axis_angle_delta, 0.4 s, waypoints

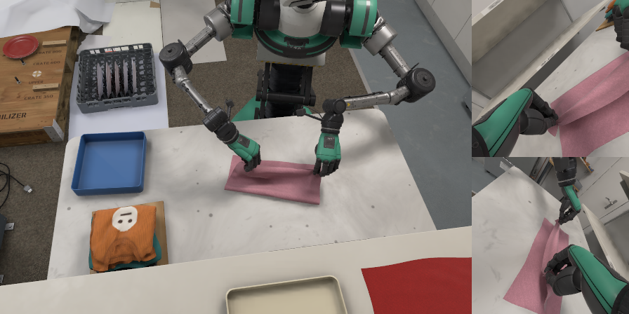R 587 -134 59, 8 -1 -100, 14 99 0, 0, tips 14 47 120, 21 58 125, 4 57 124, -12 54 122, -28 55 110. L 597 104 58, 25 -1 -97, -97 4 -25, 0, tips 13 -44 124, 22 -49 125, 1 -50 127, -13 -47 122, -28 -49 109. Base. Camera 1223 -118 1093, -53 -4 -85, -11 99 2

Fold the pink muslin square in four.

right position: 0.2 0.0 0.2; rotation: -0.03 -0.30 -0.95 0.5; thumb: 0.4 2.0 -1.1; index: -0.1 -1.5 -0.6; middle: 0.1 -0.7 -0.3; ring: 0.0 0.0 0.0
left position: 0.2 0.0 0.4; rotation: 0.37 0.91 -0.21 0.2; gripper: 0.0; thumb: 0.7 -3.2 -1.7; index: -0.4 1.9 -0.9; middle: 0.3 1.0 -0.6; ring: 0.0 -0.1 0.0; little: 0.1 0.0 0.0
base: 0.0 0.0 0.0
